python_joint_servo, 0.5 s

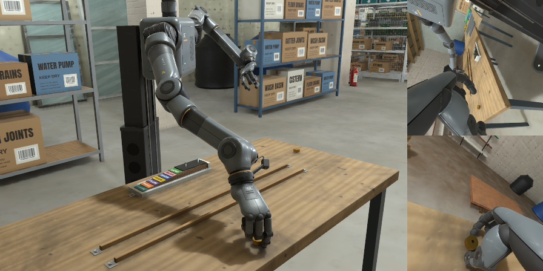R joints 18 48 0 39 23 -41 42, 481 -755 18, -1 -1 -100, 51 -86 0, 19, tips 17 22 123, 26 71 125, 6 44 75, -13 40 66. L joints 78 117 -121 120 -18 48 19, 384 301 218, 47 -26 -84, 35 93 -9, 36, tips 17 -10 113, 27 -82 114, 6 -44 74, -13 -40 66. Torso joints 801. Base. Camera 532 -1569 525, -21 94 -28, 98 21 -2
right.servo_j([0.314, 0.835, -0.007, 0.676, 0.409, -0.718, 0.728])
right.gripper.move(0.019)
right.move_thumb(0.017, 0.022, 0.123)
right.move_index(0.026, 0.071, 0.125)
right.move_middle(0.006, 0.044, 0.075)
right.move_ring(-0.013, 0.040, 0.066)
left.servo_j([1.353, 2.047, -2.114, 2.095, -0.319, 0.832, 0.334])
left.gripper.move(0.036)
left.move_thumb(0.017, -0.010, 0.113)
left.move_index(0.027, -0.082, 0.114)
left.move_middle(0.006, -0.044, 0.074)
left.move_ring(-0.013, -0.040, 0.066)
torso.move(0.801)
base.move(0.000, 0.000, 0.000)

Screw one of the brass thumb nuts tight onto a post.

right.servo_j([0.332, 0.832, -0.016, 0.643, 0.412, -0.702, 0.721])
right.gripper.move(0.017)
right.move_thumb(0.017, 0.024, 0.123)
right.move_index(0.025, 0.068, 0.125)
left.servo_j([1.353, 2.046, -2.114, 2.094, -0.319, 0.832, 0.336])
left.gripper.move(0.037)
left.move_middle(0.006, -0.044, 0.075)
left.move_ring(-0.013, -0.041, 0.066)
